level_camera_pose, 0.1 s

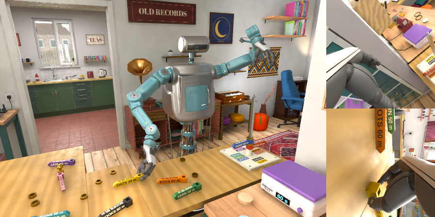R -125 536 789, -59 75 -30, 45 0 -89, 19, tips 16 23 124, 15 71 125, 6 43 74. L 593 64 1183, 0 100 0, -41 0 91, 96, tips 15 12 123, 21 -106 124, 4 -106 125. Base. Camera 559, -1 26 97, 100 3 0
R469634447441575470545500411019t500500500i500500500m500500500 L648516546500600500459500591096t500500500i500500500m500500500 B500500500

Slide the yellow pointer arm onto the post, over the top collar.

R469635447441575470545500411015t499502501i499497501m500500501
